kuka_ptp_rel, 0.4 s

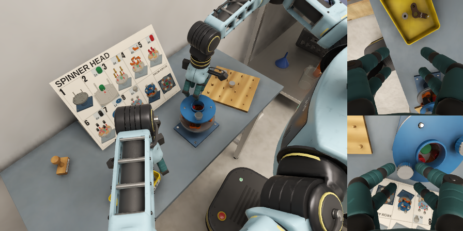R joints 109 23 -104 105 101 -78 -20, 429 -26 165, 8 1 -100, -16 99 0, 29, tips 18 -22 131, 19 23 131, -19 22 131, -19 -22 131. L joints 128 72 -122 125 -79 87 25, 386 275 175, 0 0 -100, 91 -42 0, 46, tips 19 31 131, 19 -31 131, -19 -32 131, -19 31 131. Torso joints 664. Base. Camera 184 406 739, 36 -44 -82, -82 -57 -5

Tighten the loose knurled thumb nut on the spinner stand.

R: PTP_REL {A1 -3.90, A2 1.26, A3 3.94, A4 -0.39, A5 0.54, A6 -1.27, A7 -52.40}
R: GRIP(28.5)
L: GRIP(45.7)
